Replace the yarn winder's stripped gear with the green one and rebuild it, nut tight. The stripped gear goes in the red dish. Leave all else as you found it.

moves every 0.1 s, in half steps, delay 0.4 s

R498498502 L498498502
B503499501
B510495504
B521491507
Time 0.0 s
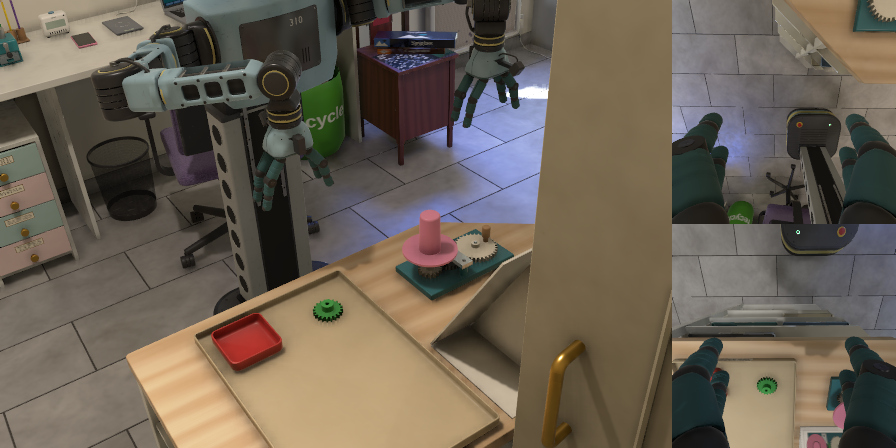C534 R472672535500600500585500553112t519434631i519566631m481566631r481434631e398627554 L570667591500600500415500447112t519566631i519434631m481434631r481566631e574623667

B531487510
B539483513
B545481516
B549479517
R498498504 L498498504 B551479517
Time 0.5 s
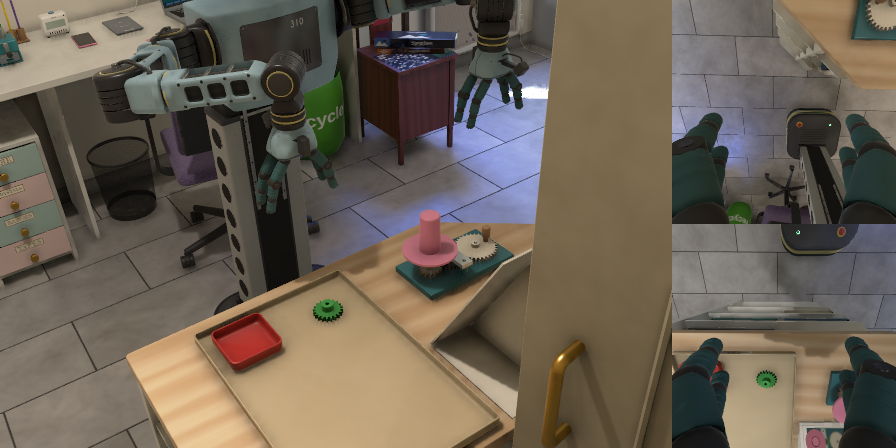C534 R475672530500600500584500554112t519434631i519566631m481566631r481434631e401627549 L572666587500600500416500446112t519566631i519434631m481434631r481566631e574623663

B550479517
B547480516
B542482515
B535485512
B526489509
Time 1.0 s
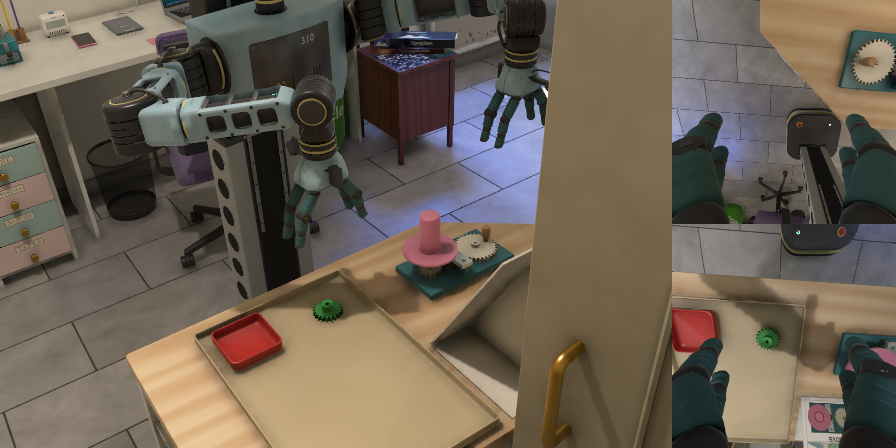C534 R488672503500600500581500559112t519434631i519566631m481566631r481434631e412627520 L582667566500600500419500441112t519566631i519434631m481434631r481566631e579623644

B516493506
hold
hold
hold
hold
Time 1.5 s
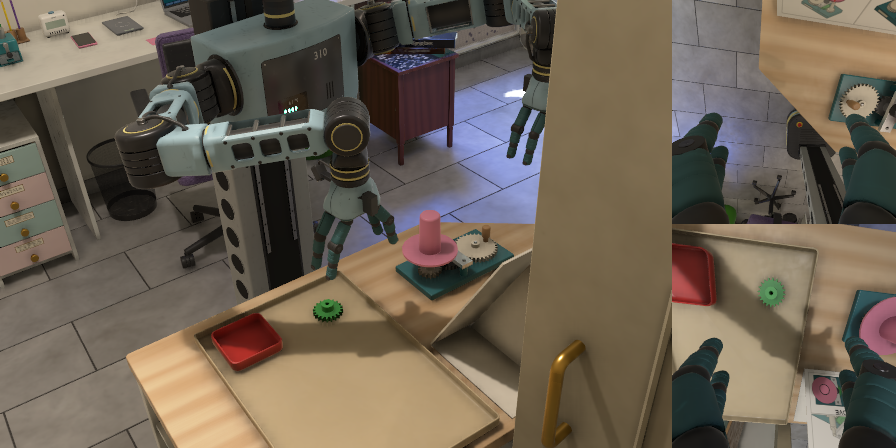C534 R499673484500600501578500563112t519434631i519566631m481566631r481434631e423627496 L590667551500600501422500437112t519566631i519434631m481434631r481566631e584623629

hold
hold
hold
hold
R508482512500502500500t500507500i500493500m500493500r500507500 L498502494500514500500t500493500i500507500m500507500r500493500
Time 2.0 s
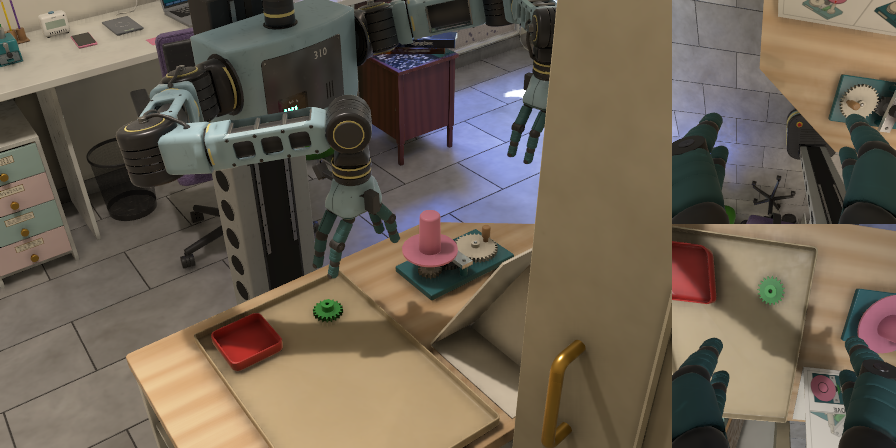C534 R499672485500600500578500563112t519434631i519566631m481566631r481434631e424627494 L590667552500600500422500437112t519566631i519434631m481434631r481566631e584623627

R521466519500504500500t500512500i500488500m500488500r500512500 L501508484500530500500t500488500i500512500m500512500r500488500
R537446531500506500500t500511500 L501514476500540500500t500488500i500512500m500512500r500488500
R550436544500506500500t500511499i500489499m500489499r500511499 L501514476500542500500t500489500i500511500m500511500r500489500
R566440558500508500500t500511500i500489500m500489500r500511500 L501514476498542500500t500489500i500511500m500511500r500489500
R578452569500508500500t500511500i500489500m500489500r500511500 L499512478498542500500t500489500i500511500m500511500r500489500
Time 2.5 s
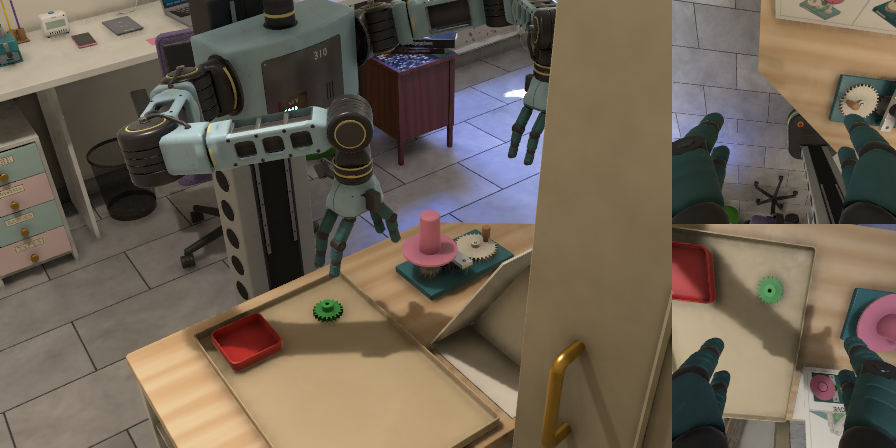C534 R500671485500600500578500563109t519438631i519563632m481563632r481437632e425627494 L590667551500600500420500441109t519562631i519437631m481437631r481563631e584623627

R587468577500508498500t500512500i500488500m500488500r500512500 L499512478498542500500t500489500i500511500m500511500r500489500
R589482577498508498500t500512500i500489500m500489500r500511500 L501512476500542500500t500489500i500511500m500511500r500489500
R585490573500508498500t500512500i500489500m500489500r500511500 L501512474500542498500t500489500i500511500m500511500r500489500
R576494567500508498500t500512500i500488500m500488500r500512500 L499512474498542498500t500488500i500511500m500511500r500489500
R560496554500506498500t500505500i500488500m500488500r500512500 L499512476498542500500t500488500i500512500m500512500r500488500
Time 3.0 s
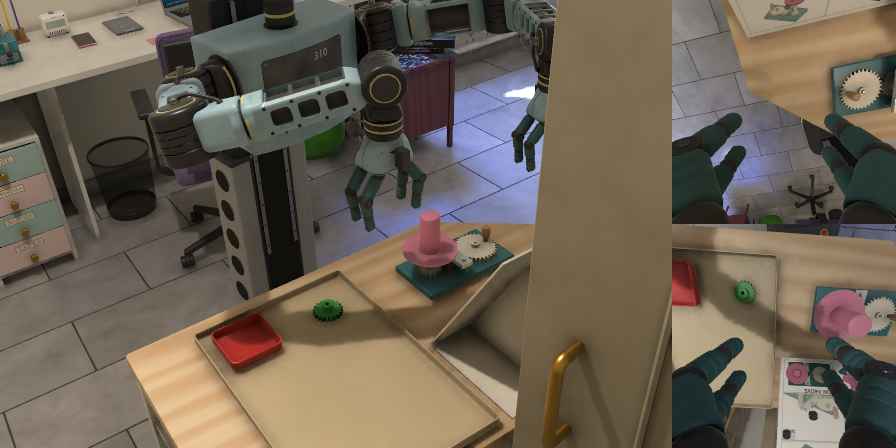C534 R514659496499600500581500558074t519456631i519546631m481546631r481454631e437621496 L591670545499600500405500470074t519544631i519454631m481454631r481546631e583624621

R543496542t500505500i500495500m500495500r500505500 L497512476498542500500t500488500i500512500m500512500r500488500
R523496525500502498500t500503500i500495500m500495500r500505500 L499512476500542500500t500487500i500513500m500513500r500487500
Rt500508498i500490497m500490497r500510497 L499512476500542498500t500494500i500513500m500513500r500487500
R500500502t500501499i500498499m500498499r500502499 L499512476500542498500t500495500i500506500m500506500r500494500
Rt500499500i500499500m500499500r500501500 L499510476498538500500i500503499m500503499r500497499
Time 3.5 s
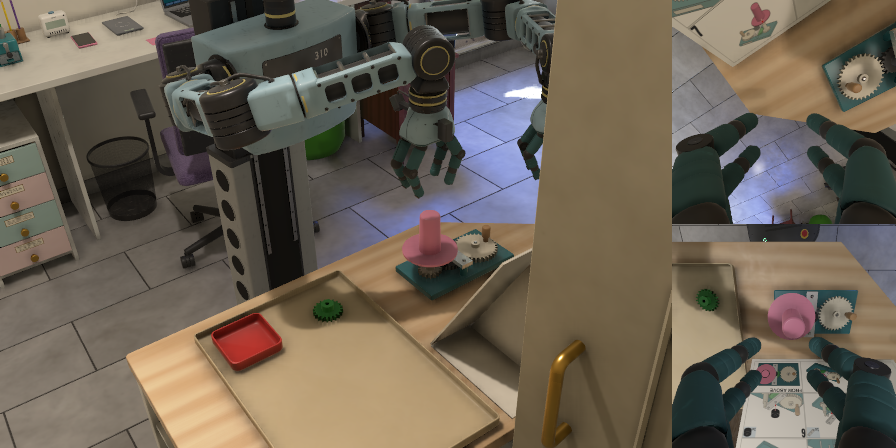C534 R532657510499600500585501553042t519471631i519530631m481530631r481470631e456618503 L591674539499600500400499502041t519527631i519469632m481469632r481531632e582626616

Rt500498501 L499506484498526500500t500493498i500507497m500507497r500493497
Rt500499501 Lt500499500i500503500m500503500r500497500
hold
Li500499501m500499501r500501501
Lt500501500
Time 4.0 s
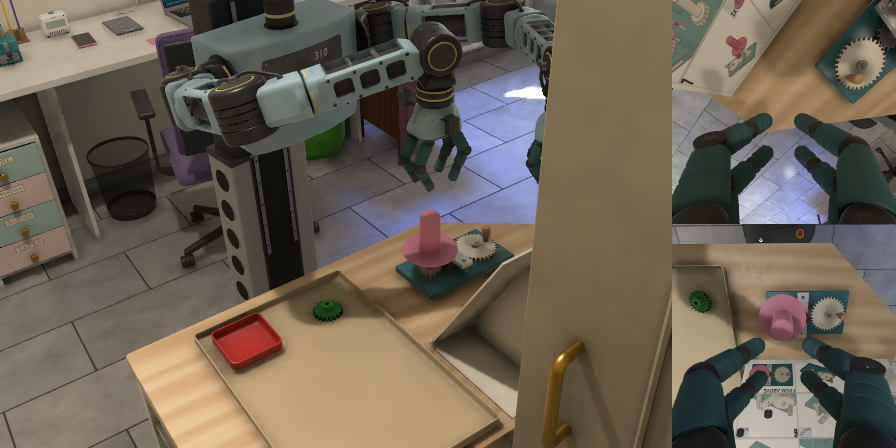C534 R534657512500600500585500553035t519474631i519525631m481525631r481475631e459617505 L591676534499600500405499533019t519517631i519482631m481482631r481518631e580627610

hold
hold
R496498502 L496498502
hold
hold
R496498502 L496498502
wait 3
R494522502
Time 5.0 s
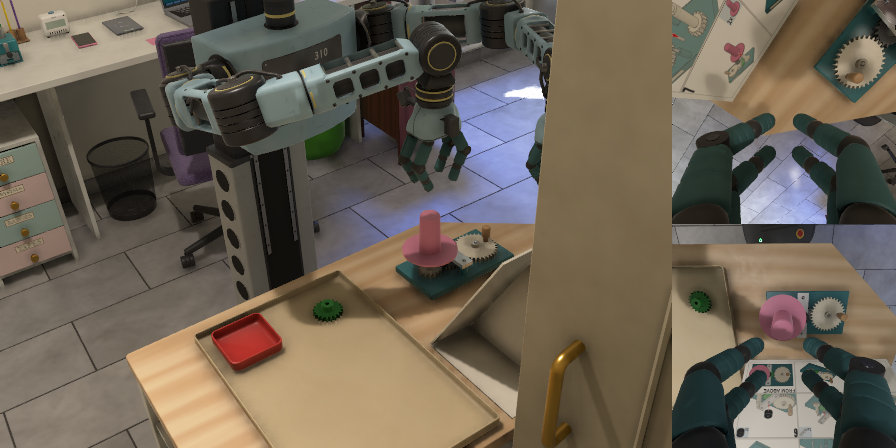C534 R534657512500600500585500553036t519474631i519526631m481526631r481474631e459617505 L591677533500600500407500536016t519516631i519484631m481484631r481516631e580628609

R492546504
R490568506
R492576506
R492582506
R494582504
R496572502
R498556502498500500500
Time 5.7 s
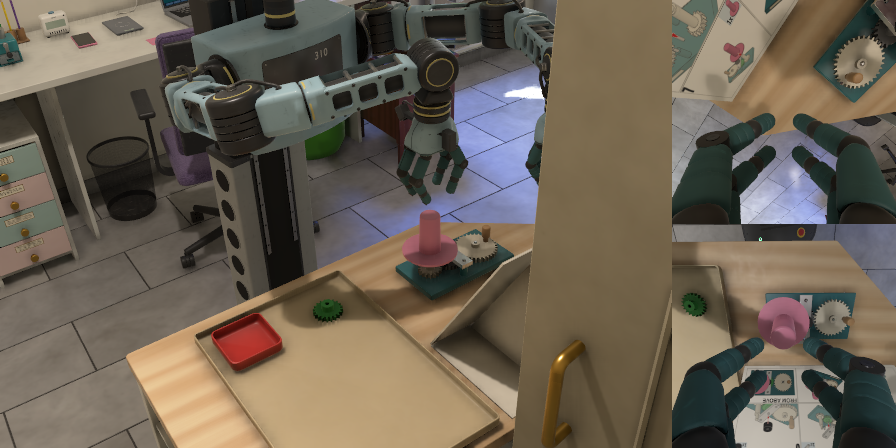C534 R533665513500600500585500553036t519474631i519526631m481526631r481474631e458620503 L591677533500600500407500536016t519516631i519484631m481484631r481516631e580628609

R498532502
hold
hold
hold
Rt500505500i500495500m500495500r500505500
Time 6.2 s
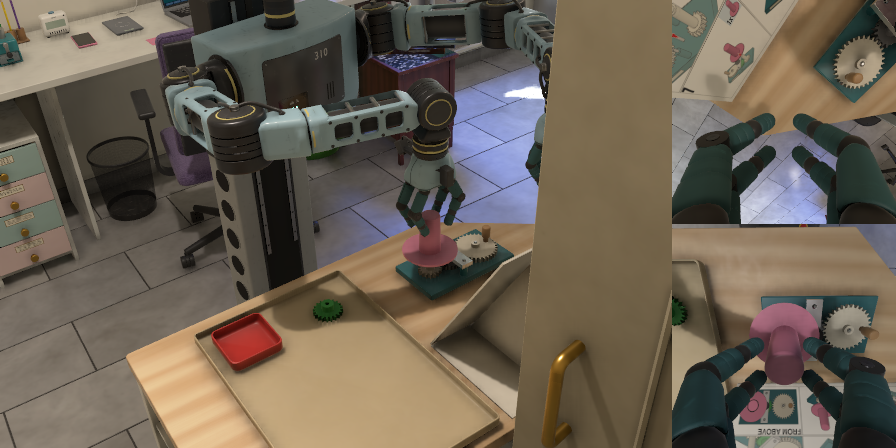C534 R532681513500600500585500553036t519474631i519526631m481526631r481474631e456628501 L591677533500600500407500536016t519516631i519484631m481484631r481516631e580628609

hold
Rt500505500i500495500m500495500r500505500
Rt500505500i500495500m500495500r500505500
Rt500505500i500495500m500495500r500505500
Rt500505500i500495500m500495500r500505500
Rt500505500i500495500m500495500r500505500
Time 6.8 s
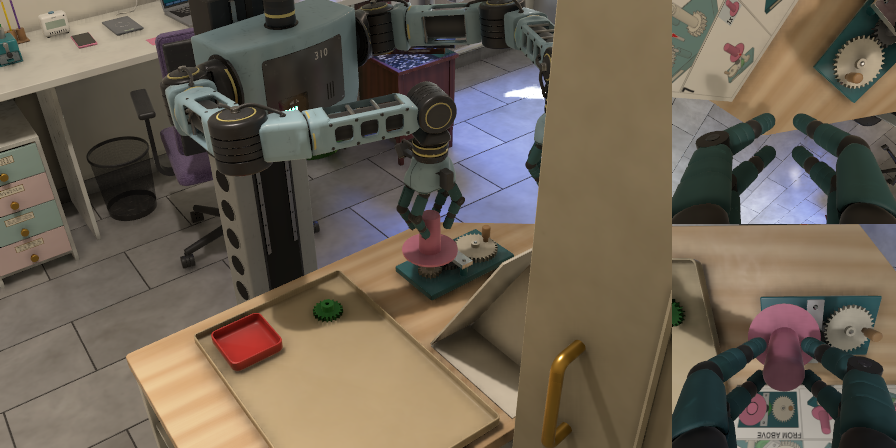C534 R532682514500600499585501553029t519477631i519523631m481523631r481477631e457628501 L591677533500600500407500536016t519516631i519484631m481484631r481516631e580628609

Rt500501500i500499500m500498500r500505500
Rt500503498i500495498m500495498r500504498
Rt500507497i500489496m500489496r500510496
Rt500510496i500485494m500485494r500513494
Rt500507498i500489496m500489496r500511496
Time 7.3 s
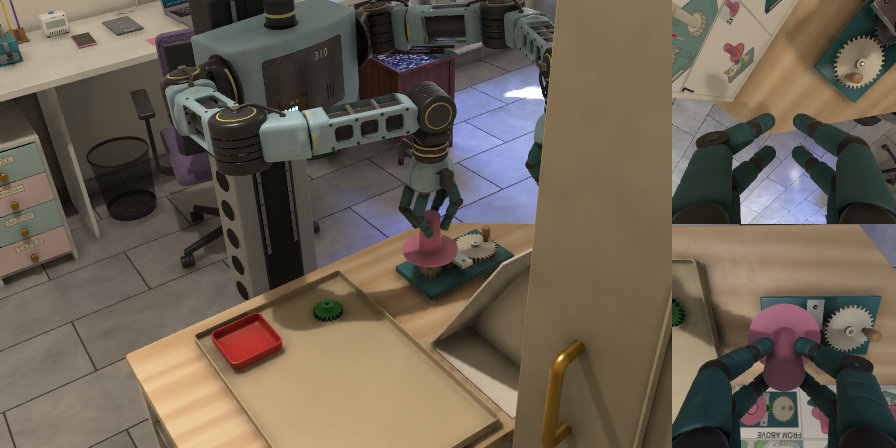C534 R532682514500600499585501553017t519484632i519517631m481517631r481483631e457628501 L591677533500600500407500536016t519516631i519484631m481484631r481516631e580628609

Rr500510496
R496486500
R496472500 L494498502500502500500
R496460500 L480500497500514500500
R494454496 L462504493500528500500
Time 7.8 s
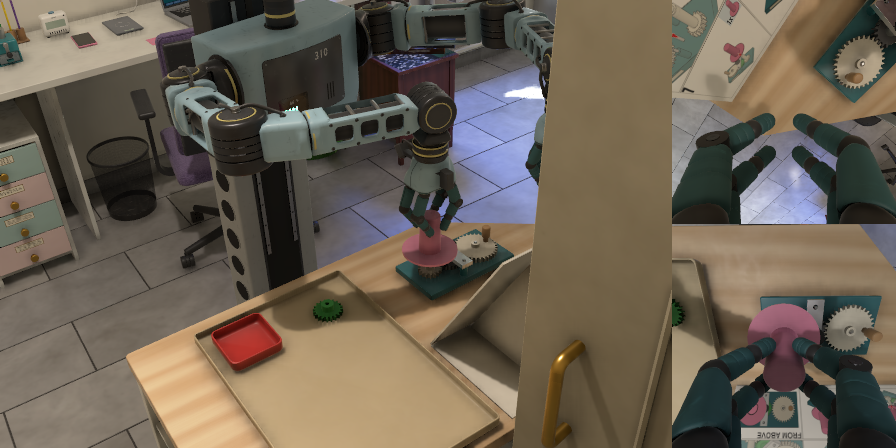C534 R532682513500600499585501553014t519485630i519516631m481515631r481485631e457628501 L591677533500600500407500536016t519516631i519484631m481484631r481516631e580628609

R485450475 L448506486500538500500
R472454451t500507497i500488495m500488495r500512495 L440506486500542500500
R457468422t500508497i500486495m500486495r500513495 L439506484500544500500
R445484406t500509497i500485494m500485494r500515494 L439506484500544500500
R440500396t499509497 L439508484500544500500
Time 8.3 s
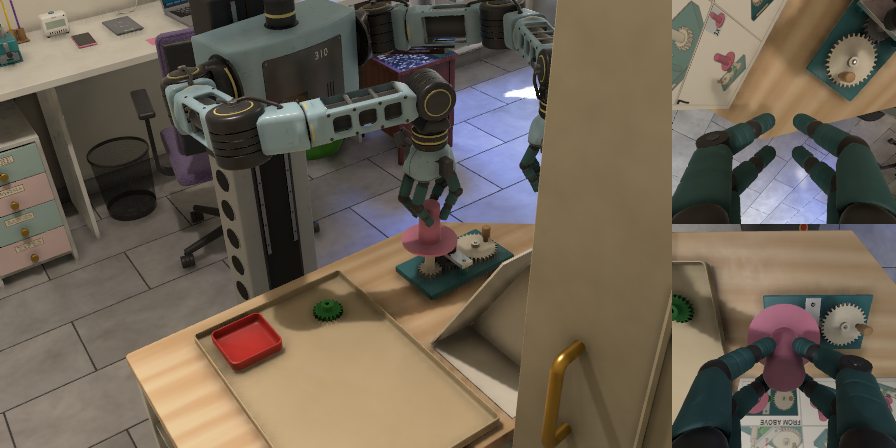C534 R532675513500600499585500553014t519485631i519516631m481515631r481485631e456626501 L587677532500600500411500545016t519516631i519484631m481484631r481516631e580628609

R438508392 L438508486500544500500e489496480
R438512392 L440506486500544500500
R438512392 L440506486500544500500
R438512394 L440506486500544500500
R438512394 L442506486500544500500
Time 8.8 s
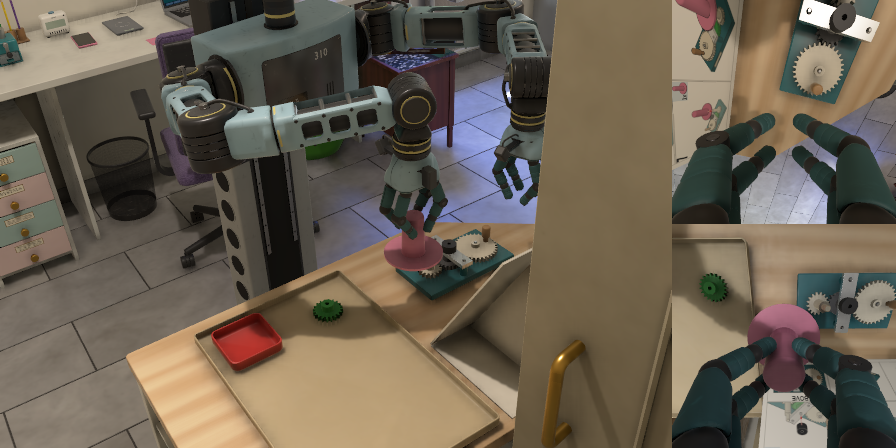C534 R522671494500600500585500553013t519486630i519515631m481515631r481485630e447624498 L574679529500600500431500572016t519516631i519484631m481484631r481516631e578628606

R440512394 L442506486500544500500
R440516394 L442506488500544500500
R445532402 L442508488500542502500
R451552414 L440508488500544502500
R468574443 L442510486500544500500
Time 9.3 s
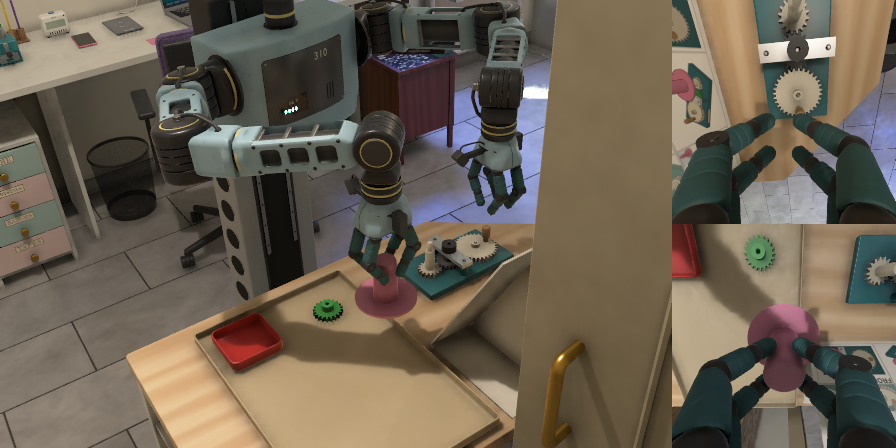C534 R508673469500600500585500553013t519486630i519515631m481515631r481485630e437627495 L561680525500600500459500591016t519516631i519484631m481484631r481516631e576628601

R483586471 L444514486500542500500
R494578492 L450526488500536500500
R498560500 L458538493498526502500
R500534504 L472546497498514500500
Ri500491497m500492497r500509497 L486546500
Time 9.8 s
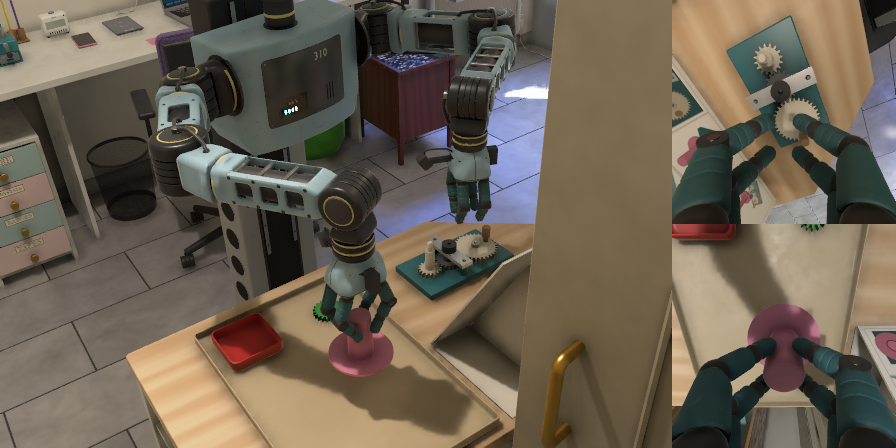C534 R498684450500600500585500553013t519486630i519515631m481515631r481485630e435631494 L549683521500600500492500600016t519516631i519484631m481484631r481516631e572629595

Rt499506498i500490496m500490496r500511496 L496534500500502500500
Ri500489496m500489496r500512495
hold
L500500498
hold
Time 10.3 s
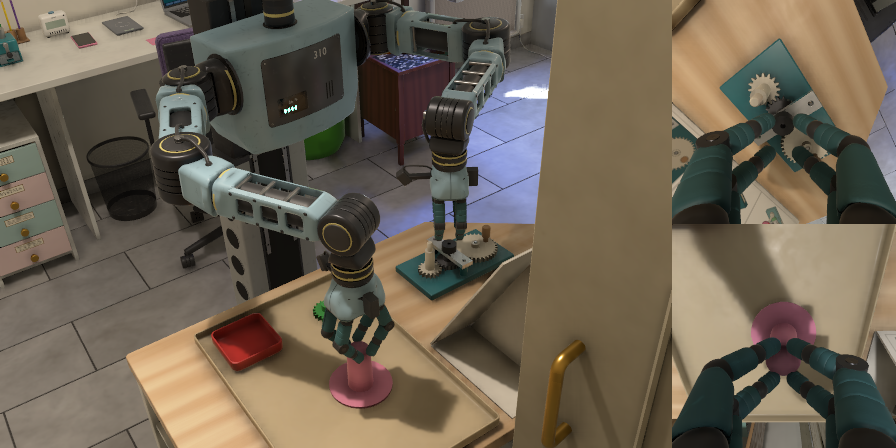C534 R498692450500600499585500553004t519490629i519510629m481510629r481488629e435635494 L541691520501600500507500600016t519516631i519484631m481484631r481516631e569633591

R500516502i500490496m500490496 L500502498
R500504502t499500499i500496498m500496498r500506497 L502510498
R500490502t499491501i500508501m500508501r500494500 L504522498
R500472502t499484502i500516502m500516502r500486502 L502528498500500502500
R500454506t499483502i500518502m500518502r500484502 L500524502
R497436522e494470500 L500514504
R495428542t500496501i500506501m500506501r500494501e482466499 L500506506500500500500
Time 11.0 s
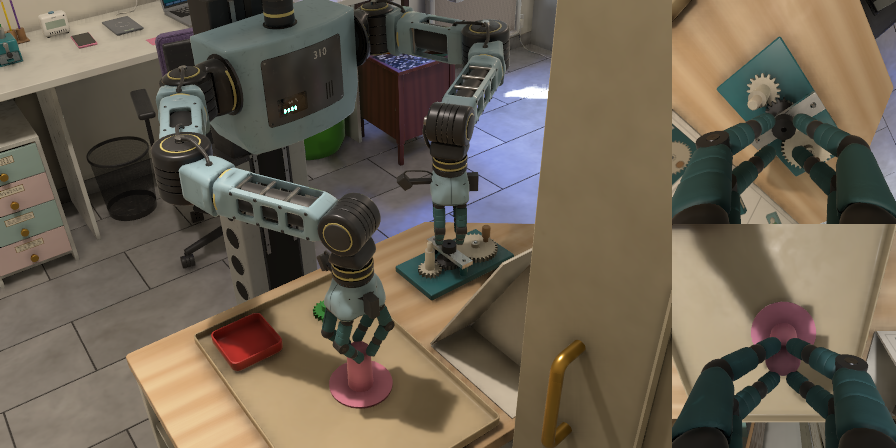C534 R498692450500600499585500553004t520490629i519510629m481510629r481488629e435635494 L542693520500600500507500600016t519516631i519484631m481484631r481516631e569634591

R491446574r500498500e460476499
R488470602e448488498
R484494620e442494500
R484504626e446500502
R484506620
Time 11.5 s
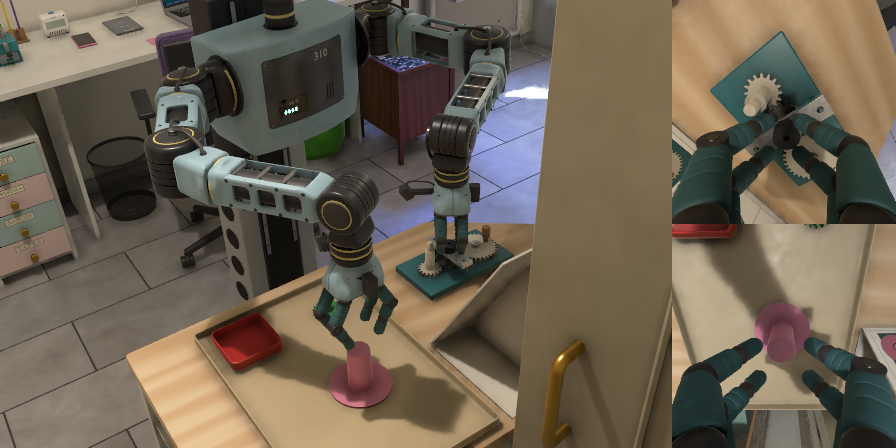C534 R497682452500600499585501553038t518472631i519527631m481527631r481473631e432631494 L542698519500600500507500600016t519516631i519484631m481484631r481516631e569636591

R486508610
R489506588
R494504566
R497502540
hold
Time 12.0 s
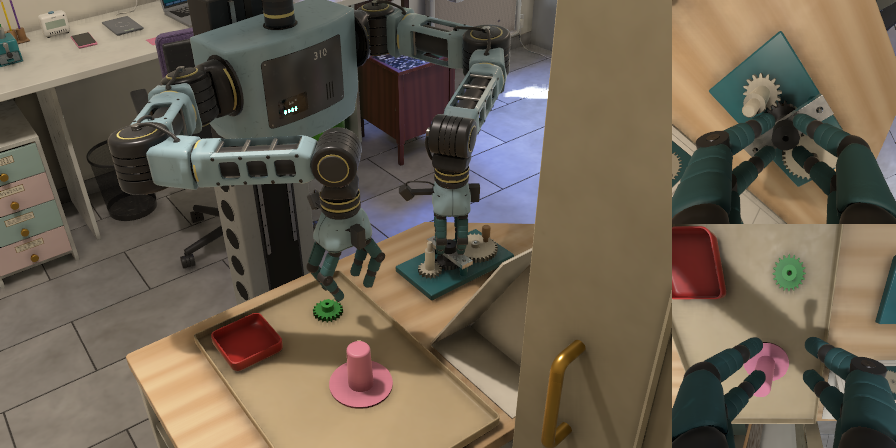C534 R494680476500600498585501553039t519473631i519527631m481527631r481473631e419629494 L542698519500600500507500600016t519516631i519484631m481484631r481516631e569636591

R500500508
hold
hold
hold
hold
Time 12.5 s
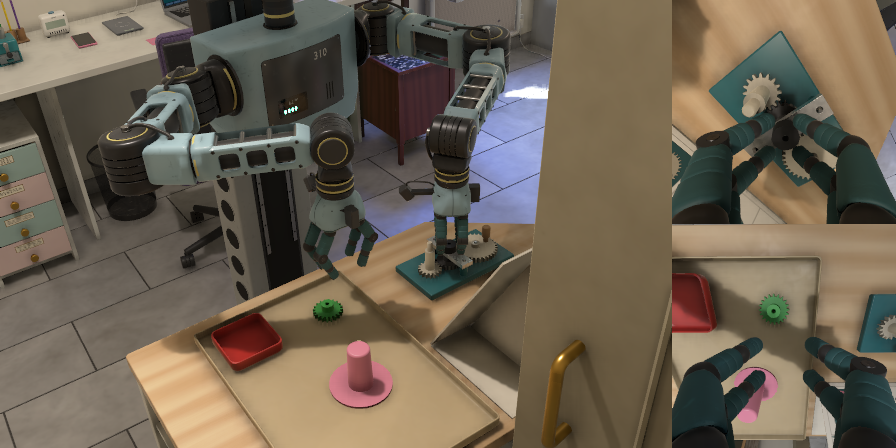C534 R493681489500600499585501553039t519473631i519527631m481527631r481473631e416630494 L542698519500600500507500600016t519516631i519484631m481484631r481516631e569636591

R502498506 L502498504
hold
hold
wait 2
Lt500495500i500505500m500505500r500495500
hold
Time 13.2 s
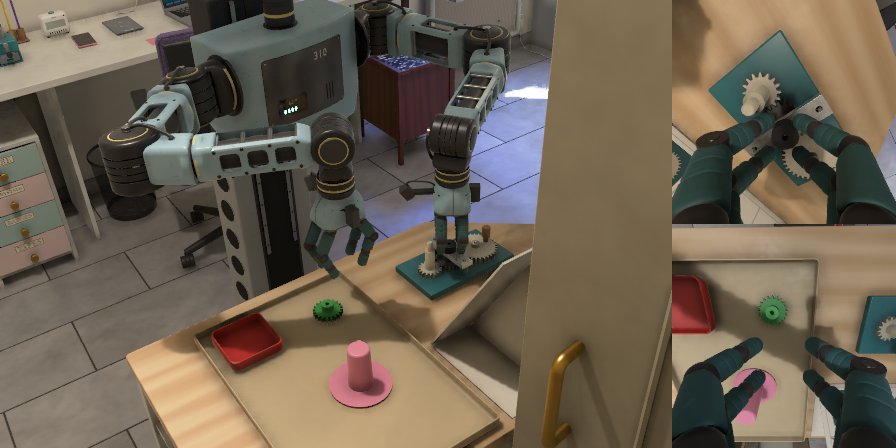C534 R493681489500600499585500553039t519473631i519527631m481527631r481473631e417630494 L542698519500600500507500600016t519516631i519484631m481484631r481516631e569636591

Lt500495500i500505500m500505500r500495500
Lt500500499i500505500m500505500r500495500
Lt500501500i500501500m500505500r500495500
Lm500505500r500495500
Lm500505500r500495500
Lt500497499i500506498m500503499r500497499
Lt500495498i500509497m500506497r500494497
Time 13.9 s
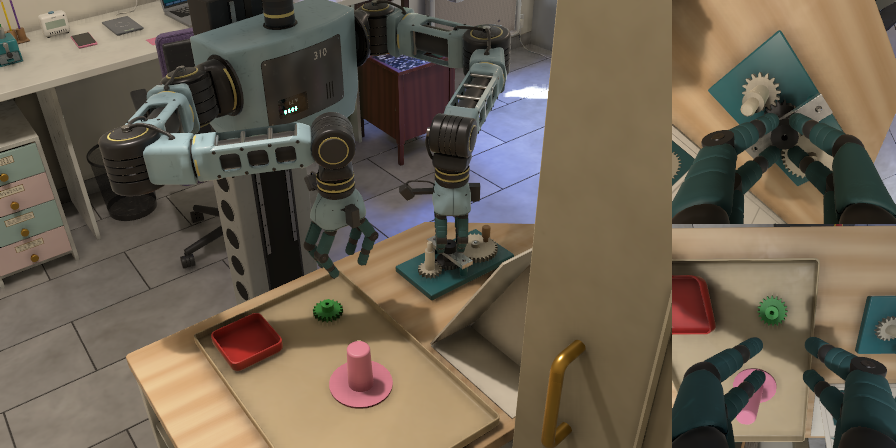C534 R493681489500600499585500553039t519473631i519527631m481527631r481473631e417630494 L542698519500600500507500600008t519512631i519488632m481489631r481511631e569636591

Lt500496498i500508497m500504497r500496497
L502500502500476500500t500496499m500505498r500495498
L502500502500432500500t500495498i500508497m500506497r500494497
L502498504500392500500i500509497m500507497r500493497
L502498504498370500500t500494498i500509496m500508496r500492496
L502498504498364500500t500495498i500509496m500509496r500491496
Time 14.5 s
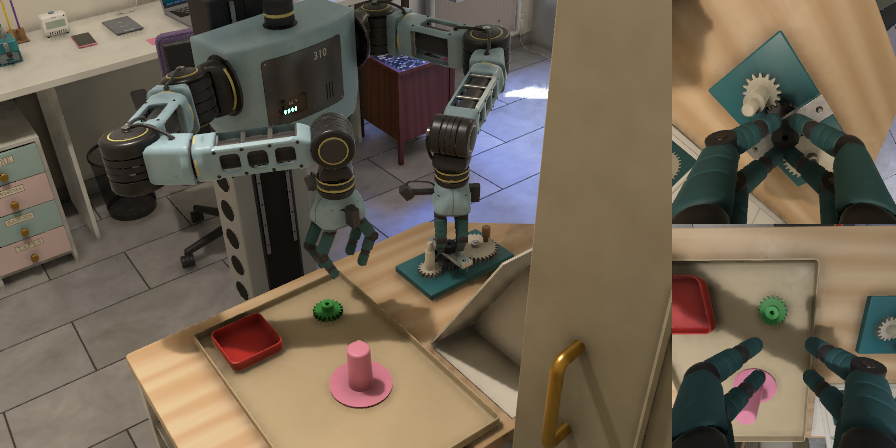C534 R493681489500600499585500553039t519473631i519527631m481527631r481473631e417630494 L542698519500600500507500600005t519512631i519490631m481494631r481507631e569636591

L502498504500364500500t500494498i500509496m500511495r500490495
L500498504500364500500i500509496r500489495
L500498502500364500500e498494496
L500498502498364500500i500509496
R500500502 L500498502498364500500
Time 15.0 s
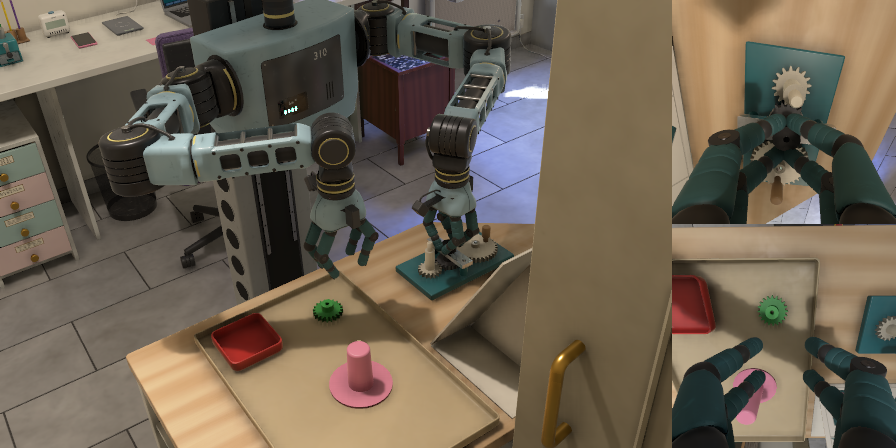C534 R493681489500600499585500553039t519473631i519527631m481527631r481473631e417630494 L542698519500600500430500571000t519509630i519494630m481494630r481506630e569636591

L500498500500364500500
L500498500500364500500
L500498498500366500500
L502498498500366500500
L502498498500364500500
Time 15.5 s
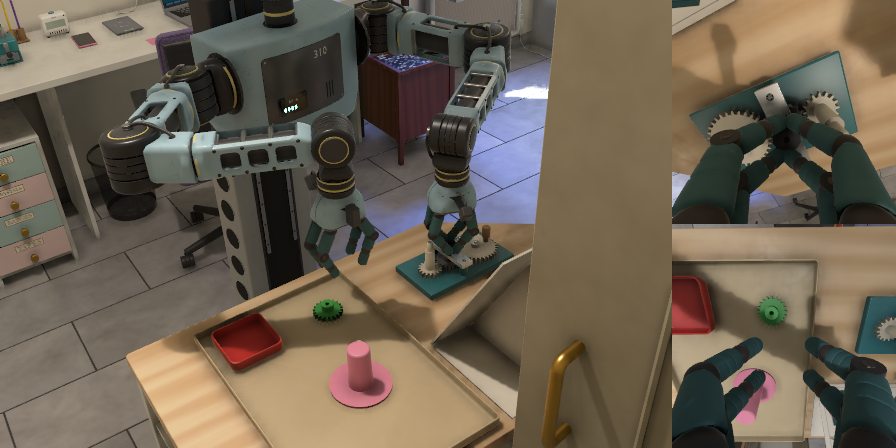C534 R493681490500600499585500553039t519473631i519527631m481527631r481473631e417629494 L542698520500600500403500475000t519509630i519495630m481496630r481504630e569636591

L504498498500364498500t499495498m500510495
L504498498500364498500e494492496
L504498498500364498500
L504498498498364500500i500510495
L506498498498364500500
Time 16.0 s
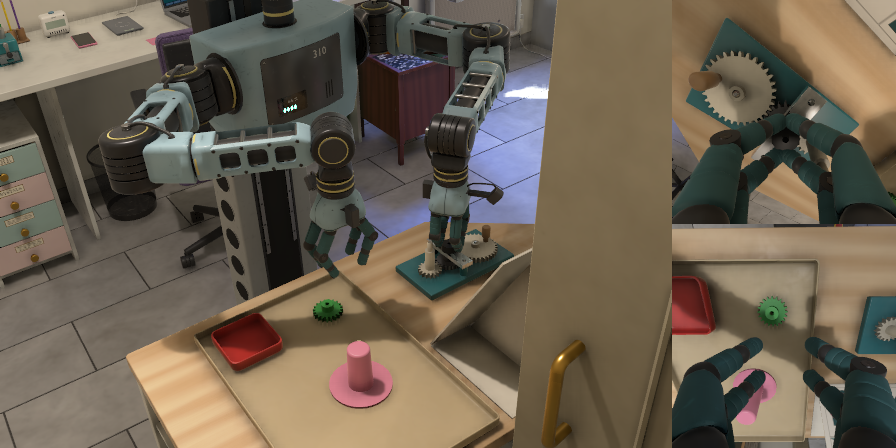C534 R493681490500600499585500553039t519473631i519527631m481527631r481473631e417629494 L542698520500600500473500404000t519508630i519495630m481495630r481503630e569636591

L506498500500364500500
L506498500500364500500
L506498500500364500500
L506498500500364500500
L506500500500364500500
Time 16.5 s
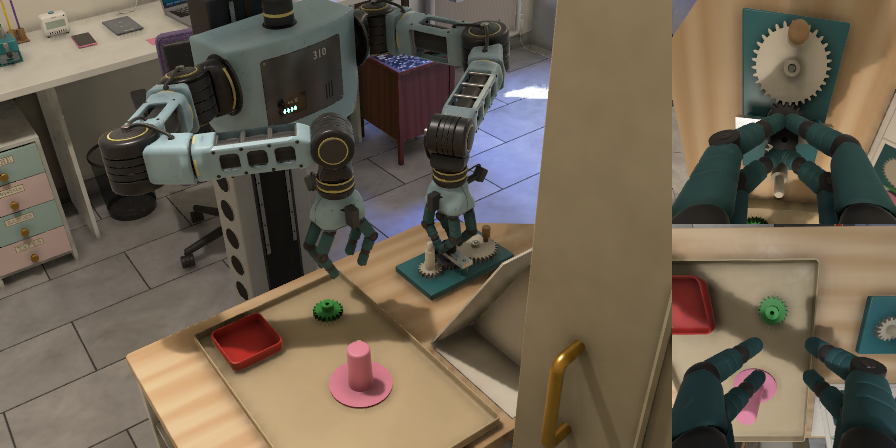C534 R493681489500600499585500553039t519473631i519527631m481527631r481473631e417630494 L542698520500600500561500421000t519507629i519494630m481494630r481503629e569635591

L506500500500364500500e498488500
L504498502500388500500
L504498502500432498500
hold
hold
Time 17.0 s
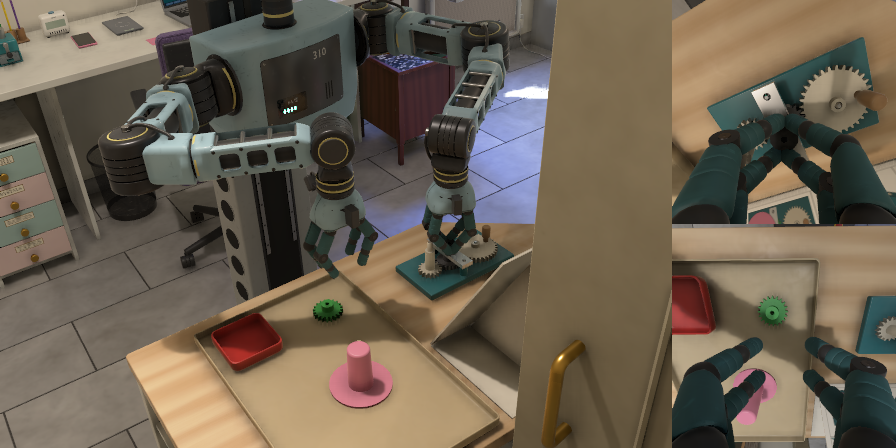C534 R493681489500600499585500553039t519473631i519527631m481527631r481473631e417630494 L542698519500600501597500524000t519507629i519494630m481493631r481503629e568634591

hold
hold
L502500502500500500500
hold
hold
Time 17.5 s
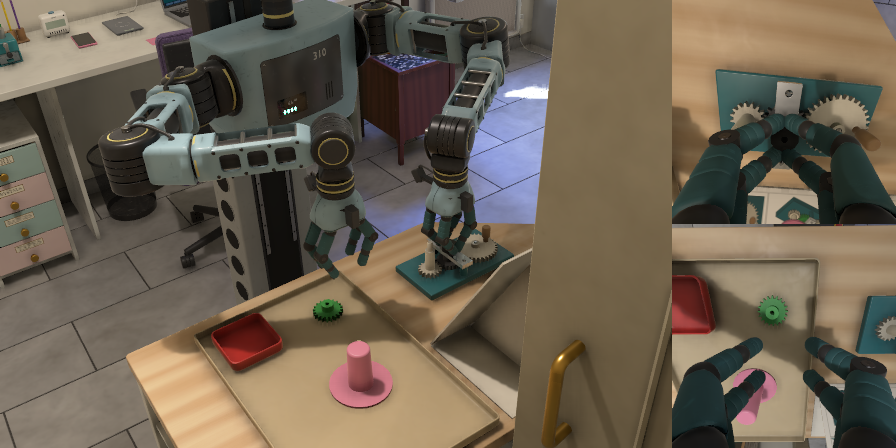C534 R493681489500600499585500553039t519473631i519527631m481527631r481473631e417630494 L542698519500600501580499560000t519507629i519494630m481493631r481504630e568633590

L502498504
Li500510495m500510495
Lt500499500i500504498m500504498r500499499
Lt500504501i500496500m500495500r500508501
Lt500506502i500492501m500490501r500513502
Lt499507502i500492501m500489501r500514502
Lt499506501i500493501r500513502
Lt500502500m500497500r500505500
Li500499500r500501500
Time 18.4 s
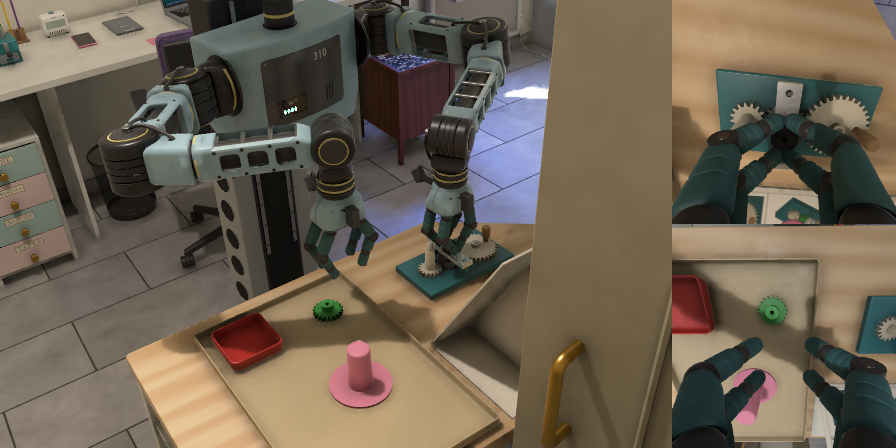C534 R493681489500600499585500553039t519473631i519527631m481527631r481473631e417630494 L542698519500600501580499561001t519509630i519492630m481493630r481505629e568632590

L500496502500508500500t500499500i500501500m500501500r500498500
L502486502498524500500r500498500
L504480502498548500500m500501500r500498500
L502484502500580500500m500502500r500498500
L502492502500606500500
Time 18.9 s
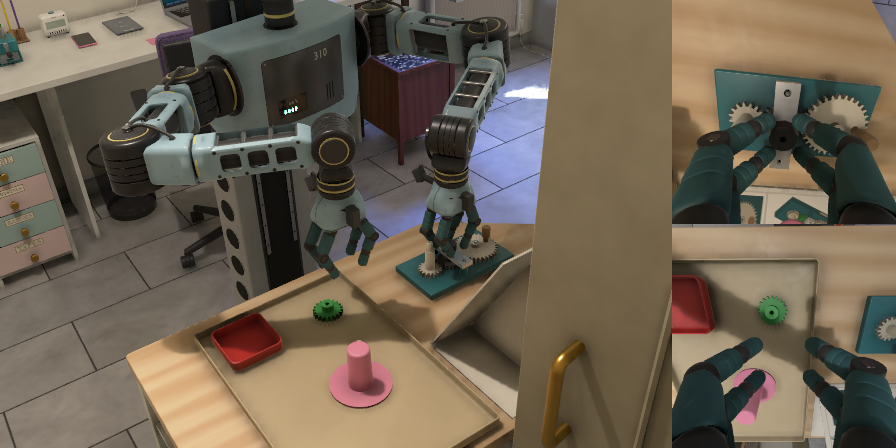C534 R493681489500600499585500553039t519473631i519527631m481527631r481473631e417630494 L542698519500600501580499560014t519515631i519484631m481484631r481517631e568632590

L500498502500622500500m500501500
L500498502500626500500
L500498502500628500500
L500500502500628500500
L500500504500628500500
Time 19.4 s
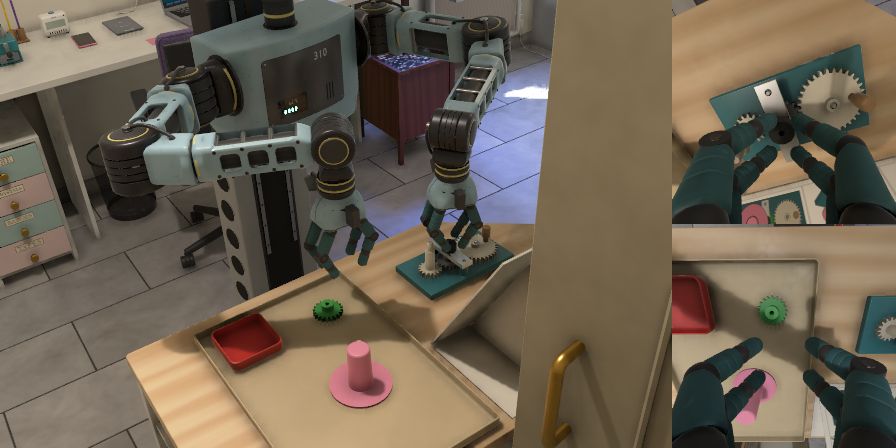C534 R493681489500600499585500553039t519473631i519527631m481527631r481473631e417630494 L542695519500600500598500521012t518514631i519486631m481486631r481515631e568632591

L500500504500628500500
L500498504500628500500
L500498502500628500500
L500498502498628500500
L500500502498628500500
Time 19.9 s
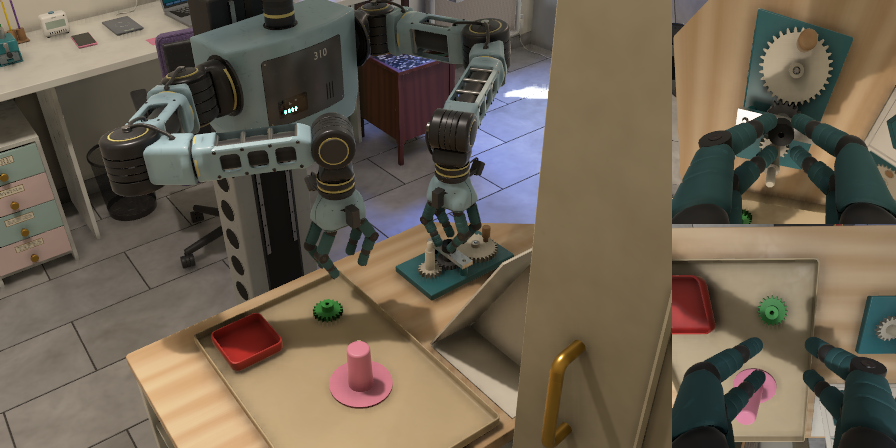C534 R493681489500600499585500553039t519473631i519527631m481527631r481473631e417630494 L542695519500600500564500423012t518514631i519486631m481486631r481514631e569633591

L500500504498628500500
L500500504500628500500
L500498504500628500500
L500498502500628500500
L500498502500628500500
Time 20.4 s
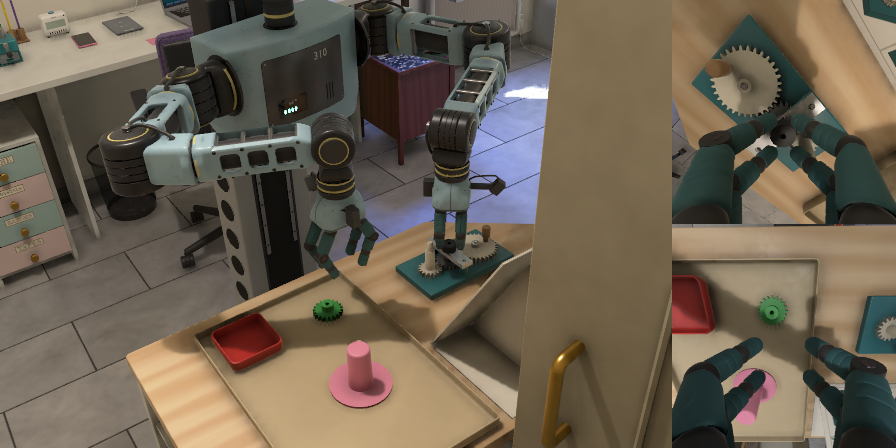C534 R493681489500600499585500553039t519473631i519527631m481527631r481473631e417630494 L542695519500600500471500404012t518514631i519486631m481486631r481514631e569634591

L500500502500628500500
L500500502498628500500
L500498504498628500500
L500498504500628500500
L500498504500628500500e498498498
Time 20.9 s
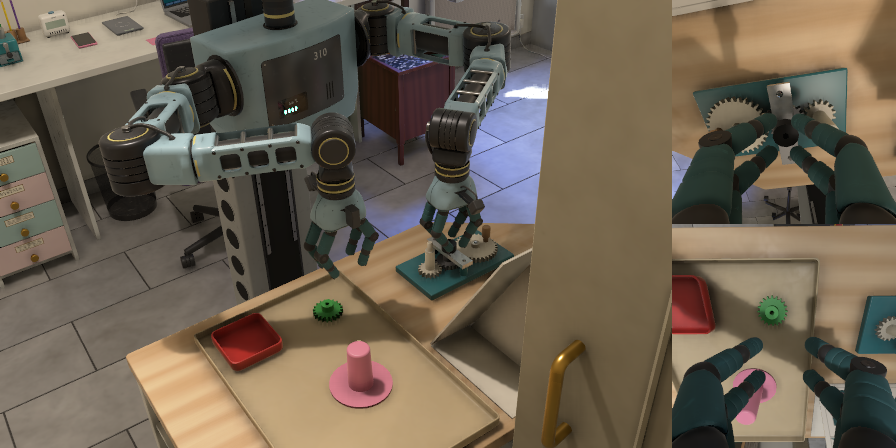C534 R493681489500600499585500553039t519473631i519527631m481527631r481473631e417630494 L542695519500600500404500471012t518514631i519486631m481486631r481514631e569635591

L500500502500628500500
L500498502500628500500
L500498502500628500500
L500502502500616500500
L500512502500592500500
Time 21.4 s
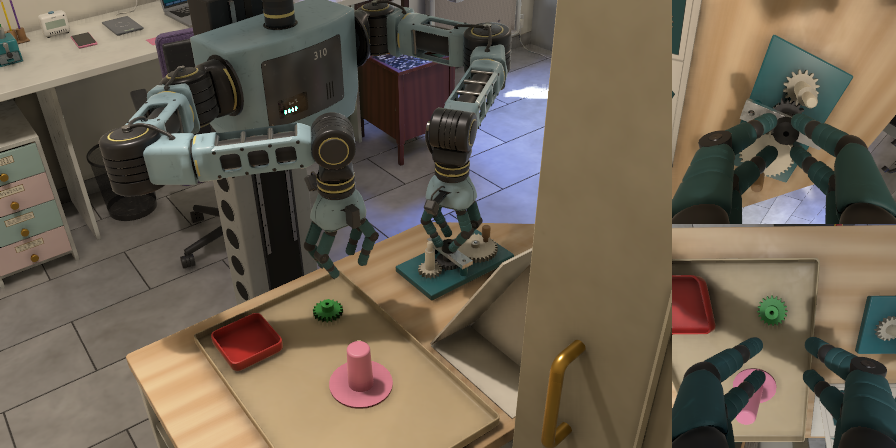C534 R493681489500600499585500553039t519473631i519527631m481527631r481473631e417630494 L542695519500600500423500564012t518514631i519486631m481486631r481514631e569635591

L500518502500562500500
L500514504500532500500
hold
hold
hold
